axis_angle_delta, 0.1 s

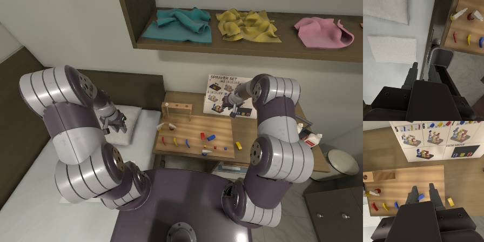R 574 -202 248, 34 7 -94, 11 -99 -4, 30. L 330 359 286, -1 0 -100, 0 -100 0, 30. Base. Camera 13 8 909, 55 6 -84, 11 -99 0

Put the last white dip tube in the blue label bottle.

right position: 0.4 6.7 0.0; rotation: 0.28 -0.16 0.95 11.4
left position: 0.0 0.0 0.0
base: 0.0 0.0 0.0
